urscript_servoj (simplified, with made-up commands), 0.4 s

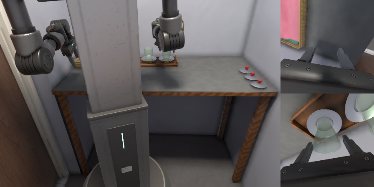R joints -3 6 7 99 31 -71 5, 444 -441 92, 35 -31 -88, 67 75 0, 85. L joints -10 1 -17 115 6 -86 80, 398 150 130, 32 -13 -94, -88 34 -34, 61. Torso joints 944. Base. Camera -698 55 511, 83 -21 -52, -28 -96 -5
right: servoj([-0.0597, 0.1018, 0.1206, 1.7203, 0.5452, -1.2308, 0.0808])
right: rq_move(57)
left: servoj([-0.1670, 0.0153, -0.3022, 2.0129, 0.1047, -1.5010, 1.3880])
left: rq_move(114)
set_torso([0.944])
set_base([0.000, 0.000, 0.0000])

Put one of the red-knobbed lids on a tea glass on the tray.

right: servoj([-0.0705, 0.1258, 0.0798, 1.7575, 0.5929, -1.2648, 0.0787])
left: servoj([-0.1675, 0.0162, -0.3032, 2.0137, 0.1049, -1.5009, 1.3889])
